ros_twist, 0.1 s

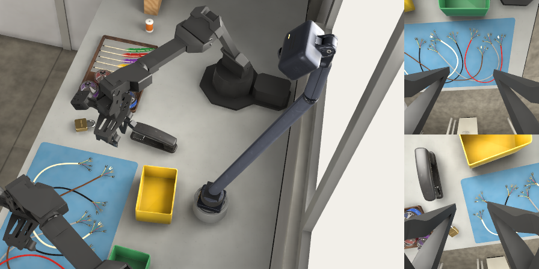R 289 -37 964, -5 -1 -100, 5 100 -1, 47. L 337 317 1026, -3 1 -100, 3 100 1, 66. Camera -93 767 2220, 11 -58 -81, -96 -29 8

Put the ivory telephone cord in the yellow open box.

right_twist: {linear: {x: 0.124, y: 0.034, z: -0.047}, angular: {x: 0.07, y: -0.03, z: 0.31}}
right_gripper: {position: 0.028}
left_twist: {linear: {x: 0.000, y: 0.000, z: 0.000}, angular: {x: 0.00, y: 0.00, z: 0.00}}
left_gripper: {position: 0.066}
